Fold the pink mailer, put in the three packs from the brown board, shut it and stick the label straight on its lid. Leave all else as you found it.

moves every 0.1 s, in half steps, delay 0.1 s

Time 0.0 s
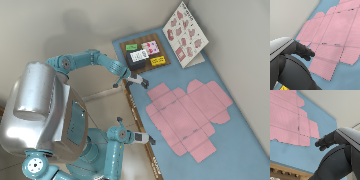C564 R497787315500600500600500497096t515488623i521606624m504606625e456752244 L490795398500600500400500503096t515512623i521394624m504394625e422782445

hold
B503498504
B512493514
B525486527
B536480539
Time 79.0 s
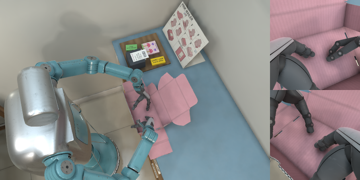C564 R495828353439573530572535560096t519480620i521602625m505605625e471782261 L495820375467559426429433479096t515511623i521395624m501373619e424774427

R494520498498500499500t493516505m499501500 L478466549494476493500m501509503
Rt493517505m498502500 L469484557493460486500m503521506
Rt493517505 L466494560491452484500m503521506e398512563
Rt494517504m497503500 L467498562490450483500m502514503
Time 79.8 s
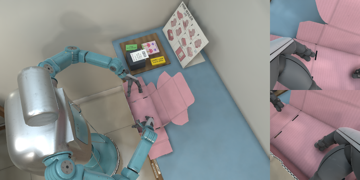C564 R495827354440574531573534560096t515488623i521603625m505605626e471782261 L487815402520552417437441448096t515511624i521396625m504395625e391775446

Rm496504500 L543532592
L563536574m500499500
Rm496505499 L586536543
Rm495505499 L595530510i500499500
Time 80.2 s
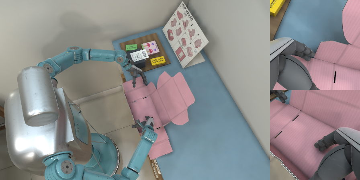C564 R495827354440574531573534560096t515488623i521603625m505605626e471782261 L500822418520551416437441449096t515512623i521395624m504394625e402775442

Rt496513503m495506499 L568520475
L534512462
L512506475
Rm495506499
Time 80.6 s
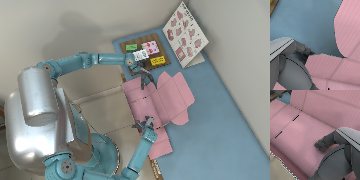C564 R495827354440574530572534560096t515488623i521603625m504605625e471782261 L509824413520552417437441449096t515512623i521394624m504394625e412776436

L503504499
Rm495507499
hold
Rm495507500
L504504501
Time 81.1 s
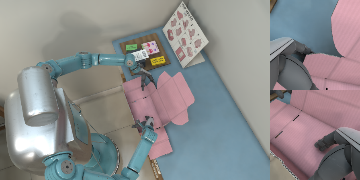C564 R495827354440574530572534560096t515488623i521603625m504605625e471782261 L509825412520552417438441449096t515512623i521394624m504394625e412776436

hold
L506504502
Rt497514503m495508499
hold
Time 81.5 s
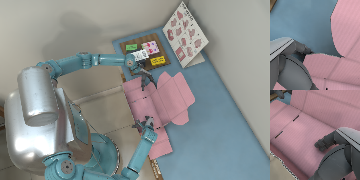C564 R495827354440574530572534560096t515488623i521603625m504605626e471782261 L509825412520552417438441449096t515512623i521394624m504394625e412776435

hold
Rm495508498
hold
Rm496508498
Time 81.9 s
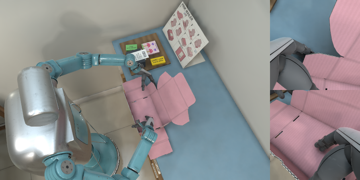C564 R495827354440574530572534560096t516489623i521603625m504606626e471782261 L509825412520552417438441449096t515512623i521394624m504394625e412776435

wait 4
Rt496513503
hold
Rt496514503
hold
hold
Rt496515503 L486498497
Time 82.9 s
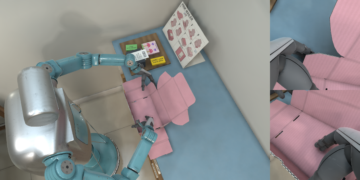C564 R495827354439574530572534560096t515489623i521604625m504606625e471782261 L509825412520552417438441449096t515512623i521394624m504394625e412776435

L461490489e456498530
L447480477
L449470467
L462466455
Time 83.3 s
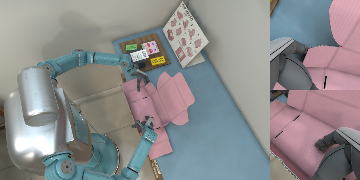C564 R495827354440574530572534560096t515490624i521604625m504606625e471782261 L499820408520552417438442448096t515512623i521394624m504394625e402776442

L478464442
L495472431i500501501
L508486426
Rt496512502m496509498 L523500430i501503501
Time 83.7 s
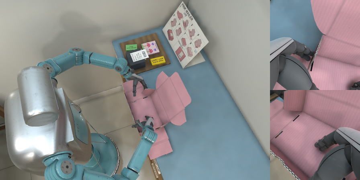C564 R495827354440574531572534560096t515490624i521604625m504606625e471782261 L497814394520552417438441448096t515512623i520392623m504394625e401777441

L537510439i501504502
Rt496511502m496509499 L546520454
Rt496511502 L549528470
Rt495510502 L525516491i501501500
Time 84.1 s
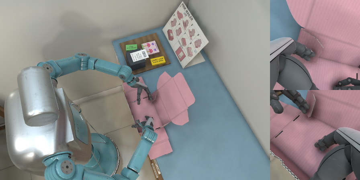C564 R495827354439574530572535560096t516489623i521604625m504607625e471782261 L505818383520552417438441449096t515513622i521396625m504394625e410780433

Rt495510502 L489494511
Rt494509501 L463480535
Rt494509501 L452482556
Rt494508501 L464494576i500499500e452476546
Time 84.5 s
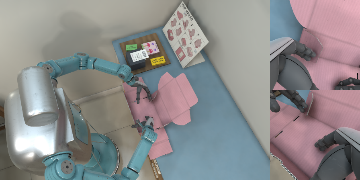C564 R495827354439574530572535560096t516488623i521604625m504607625e471782261 L499815389520552417438441448096t515513623i522396625m504394625e404778439

Rt493507501 L486510591t500496502i499501501m500504500
Rt493504500 L508524583501502498500t500499501i499499500m500501500
L519534555501504496500t500496502i499501501m500504500
Rm497507498 L528538528504506491500i500502501
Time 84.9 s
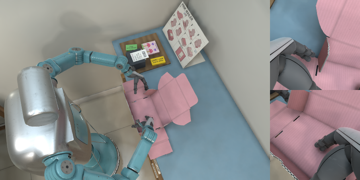C564 R495827354440574530572535560096t515489623i521604625m504607625e471782261 L498819405519552417436442449096t515511623i521396625m504396625e400776442

L533536513507510481500t500501500i500501501m500500499
Rt493505500 L536532506510514474500t500497500i500504500m500504500
Rm498507499 L540528501509516471500t500495500i500503500m500504500
Rt493505500 L546522486511518468500t500494501i500502500m500506501
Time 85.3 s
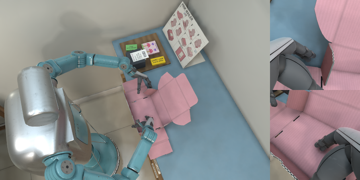C564 R495827354440574530572535560096t515490623i521604625m504607625e471782261 L505825407520553418423457453092t515508624i521403627m504400625e404779437

Rt492504500 L554514467513520462500i500498499m500505500
L538512453516518459500i500496498
Rt492504500 L506514451519510458500t500503500i500496498
Rt491505500 L481516456520504454500t499496501
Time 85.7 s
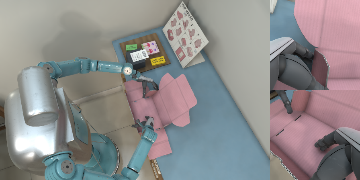C564 R495827354440574530573535559096t517489622i521604625m503609625e471782261 L512827400527556422409487459087t516505625i520402626m504405625e406785430

Rm499504500 L467518459519504452500t499496501
L468524466517504457500t500495501
Rt491505500m499502500 L478524479515502467500t500496501i501501500m500502500
Rt492505500m499502500 L484528485510502480500t500496501i501503501
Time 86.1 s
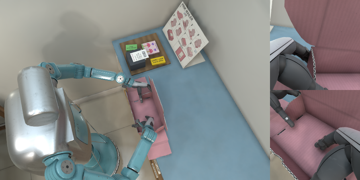C564 R495828354440574531573535559096t517489622i521604625m504609625e471783261 L508830396545554429411521460084t515501626i520398625m504405625e395794424

Rm498502500 L489530485t500496500m500502500
Rt493505500 L491528486501504498500t500495500i501507502m500502500
Rm498500501 L493522486t498495500i500509502
Lt496495500i500511503
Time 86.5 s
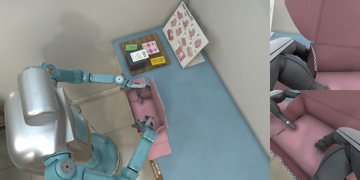C564 R495828354440574530573535559096t518490622i521604625m504609625e471782261 L507833396547553430412526460080t520497626i521395625m504407625e394797419

Rt492504501m498499501 Lt495495501m500501500
Rt492504501 Lt495494501i500511503m500502500
Rm498499501 Li500513503
Lt495493500m500502500
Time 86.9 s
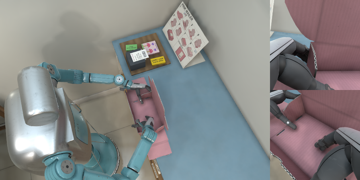C564 R495828354440574531573535559096t518487622i521604625m504608625e471783261 L507833395547553430412525460076t521493627i521396625m504409625e394797419

Rm499499500 Lt495493500i500513503m500502500
Rm499498500 Lt495493500i499513503m500502500
Lt495494500m500502500
Lt496494500i499514503m500503500
Rm498497501 Lt496494500i500515503
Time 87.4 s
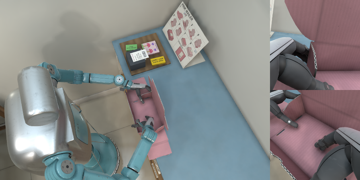C564 R495828354440574530573535559096t518487622i521604625m504608625e471783261 L507833395548553430412526460067t520487627i521398625m504410625e394797419

Lt496494500i500517504m500503500
Lt497493500m500504500
Rm498496501 Lt497493500i500518504
Lt497492500i500521504
Rt493507501 Lt497490500i500521504
Lt497489500i500521504m500504500
Lt498488499i500521503
Lt498487499i500522503m500505499
Lt498486499i500523503
Lt498491499i500519503m500506499
